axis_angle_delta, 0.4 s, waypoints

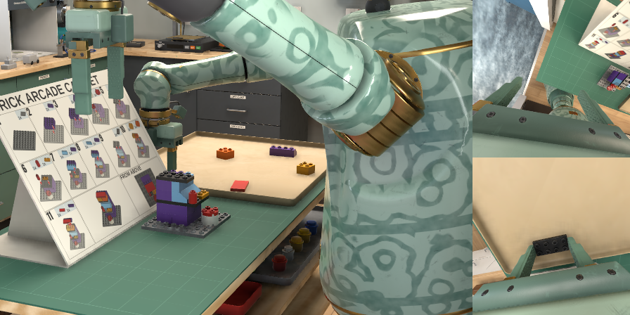R 561 -391 19, 0 1 -100, -99 16 0, 63. L 446 216 306, 0 0 -100, 0 -100 0, 110. Base. Camera 51 1220 499, 19 -95 -25, -98 -20 1

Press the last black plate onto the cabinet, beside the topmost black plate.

right position: 0.0 0.0 3.1; rotation: -0.48 -0.88 -0.01 0.1; gripper: 5.3
left position: 0.0 0.0 0.0; rotation: -0.33 0.14 0.93 0.1
base: 0.0 0.0 0.0
